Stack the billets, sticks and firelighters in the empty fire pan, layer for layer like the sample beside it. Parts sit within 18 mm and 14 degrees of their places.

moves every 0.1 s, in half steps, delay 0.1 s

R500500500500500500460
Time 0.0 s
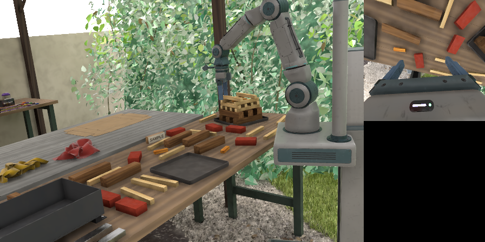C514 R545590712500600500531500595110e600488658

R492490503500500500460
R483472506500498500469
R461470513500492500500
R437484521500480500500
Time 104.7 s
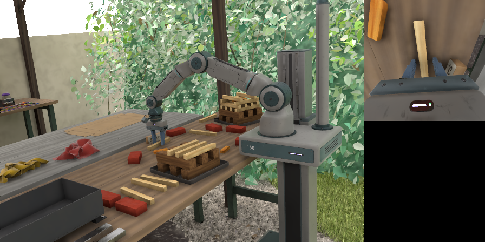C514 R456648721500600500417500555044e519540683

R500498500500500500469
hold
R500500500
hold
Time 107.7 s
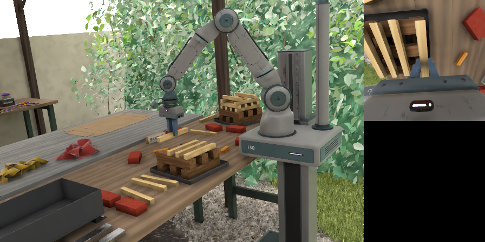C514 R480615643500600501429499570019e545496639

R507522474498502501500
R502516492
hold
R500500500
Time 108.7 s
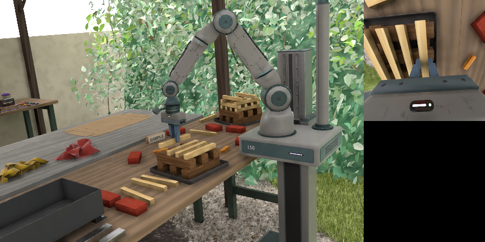C514 R482621638500600500430500571019e543497637

R501528502500500500510
R503514501
hold
hold
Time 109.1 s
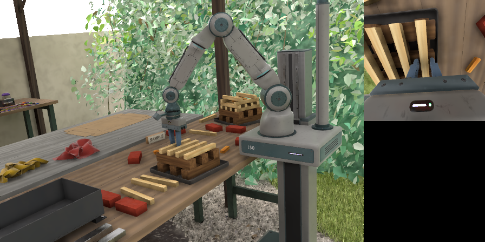C514 R482626638500600500430500571029e539500637

R500500500
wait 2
R500478500
R502456503500500500515
R508438521500502500500
R516434544500508500500
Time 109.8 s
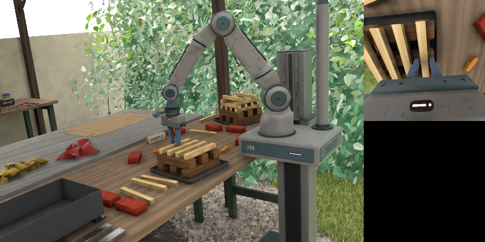C514 R482622638500600500430500571029e542498637

R524446570500520500500
R530466585500530500500
R533484593500536500500
R533494593500536500500
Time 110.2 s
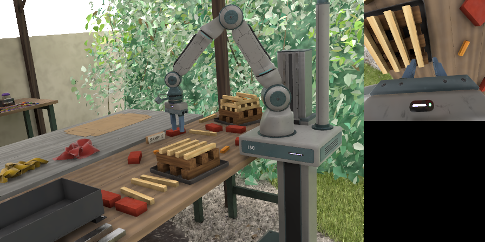C514 R487611651500600500440500580044e551493641

R533500593500538500500
R533504593502538499500
R533508593501538497500
R533510593500536500500
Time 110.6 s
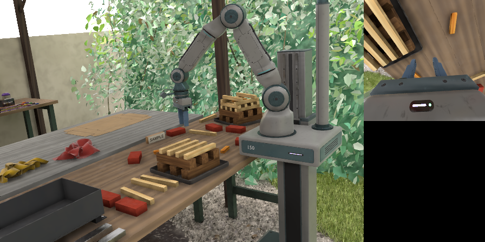C514 R493611671500600500464500593044e554492646

R533512593500536500500
R533514593500538500500
R532514591500538500500
R532514591500538500500
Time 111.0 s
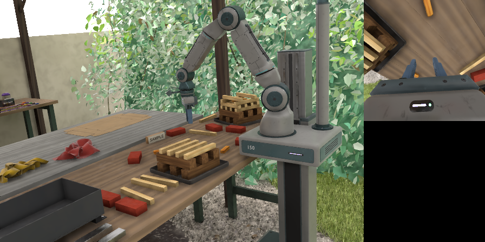C514 R500613690500600500490500600044e552494653

R534514590502536499500
R532514591502536499500
R532516591500538500500
R530516592500538500500
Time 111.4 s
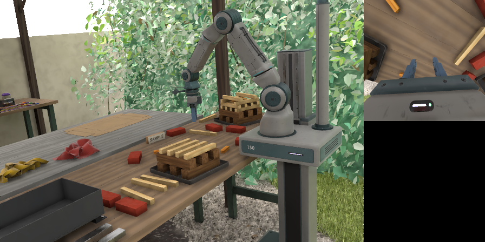C514 R507616710501600500517500598044e549497661

R533514593501538502500
R532514591501536502500
R532514591502536499500
R531512589502534499500
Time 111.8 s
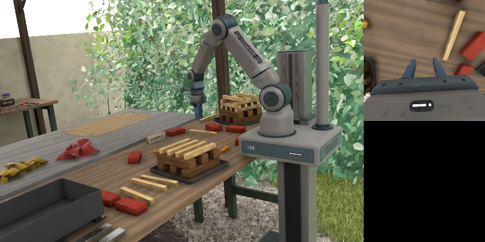C514 R514619729500600500544500590044e546503671

R528510582500526500500
R526506571500518500500
R520504554500510500500
R513502539
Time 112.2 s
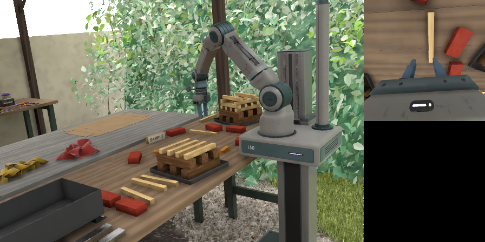C514 R520622747501600499561500579044e544510681

R508502521
hold
hold
hold
